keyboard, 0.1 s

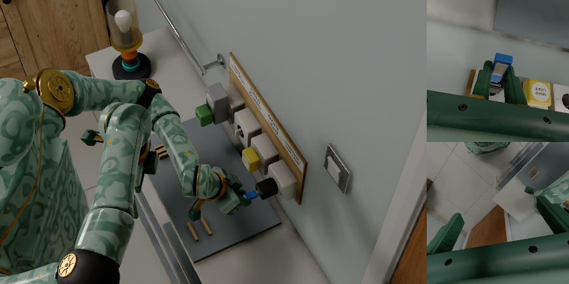R -175 1192 732, 0 100 0, 13 0 99, 110. L 44 1535 906, 53 81 25, -43 1 90, 19. Base. Camera 2507, -2 82 58, 100 2 0

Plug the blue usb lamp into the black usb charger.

L> d4 w3 x19
